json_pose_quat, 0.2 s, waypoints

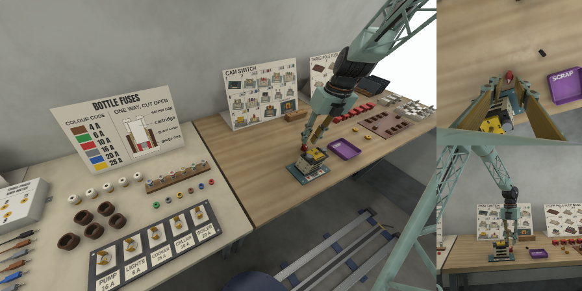R 717 21 79, 0 0 -100, 35 -94 0, 34. Base. Camera 55 238 602, 65 24 -72, 35 -94 0
{"arm": {"position": [0.717, 0.021, 0.079], "rotation": [0.001, -0.984, -0.176, 0.002], "gripper": 0.034}, "base": [0.000, 0.000, 0.000]}

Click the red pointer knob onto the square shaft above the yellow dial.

{"arm": {"position": [0.717, 0.021, 0.052], "rotation": [-0.001, -0.985, -0.173, 0.000]}}
